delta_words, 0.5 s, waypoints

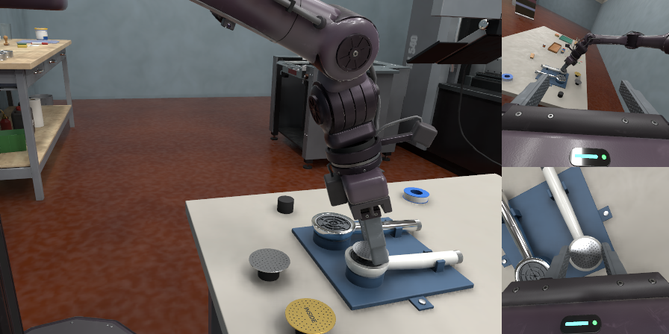R 184 291 483, 32 95 -2, -6 0 -100, 49. L -26 -2 1053, 24 7 -97, -91 -33 -25, 110. Camera 356, 1 35 93, 100 -4 0

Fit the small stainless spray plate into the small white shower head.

R left 3 down 8 away 1 tipaway 0 close 2 L right 0 tipaway 0
